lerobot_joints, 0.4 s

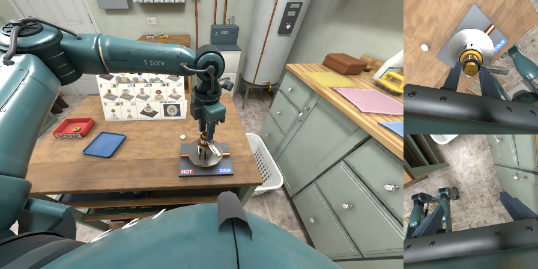R joints 27 103 -7 114 -70 104 -158, 311 -439 256, 0 0 -100, 0 -100 0, 110. L joints 106 24 -100 102 -76 84 25, 422 53 156, -1 0 -100, -78 -63 1, 35. Torso joints 340. Base. Head 10 46. Camera 109 14 469, 69 12 -72, 17 -99 0
{"right_j1.pos": 27.3, "right_j2.pos": 103.5, "right_j3.pos": -7.0, "right_j4.pos": 113.9, "right_j5.pos": -70.0, "right_j6.pos": 103.7, "right_j7.pos": -157.7, "right_grip.pos": 100, "left_j1.pos": 105.9, "left_j2.pos": 23.9, "left_j3.pos": -99.9, "left_j4.pos": 101.6, "left_j5.pos": -75.9, "left_j6.pos": 84.3, "left_j7.pos": 24.8, "left_grip.pos": 32, "t1.pos": 339.8, "forward.pos": 0.0, "left.pos": 0.0, "turn_left.pos": 0.0, "pan.pos": 9.7, "tilt.pos": 45.7}

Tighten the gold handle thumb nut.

{"right_j1.pos": 27.6, "right_j2.pos": 103.5, "right_j3.pos": -7.4, "right_j4.pos": 114.0, "right_j5.pos": -70.1, "right_j6.pos": 103.6, "right_j7.pos": -157.8, "right_grip.pos": 100, "left_j1.pos": 109.4, "left_j2.pos": 23.3, "left_j3.pos": -104.0, "left_j4.pos": 101.6, "left_j5.pos": -73.1, "left_j6.pos": 81.1, "left_j7.pos": 74.9, "left_grip.pos": 32, "t1.pos": 340.3, "forward.pos": 0.2, "left.pos": -0.1, "turn_left.pos": 0.0, "pan.pos": 9.7, "tilt.pos": 45.7}
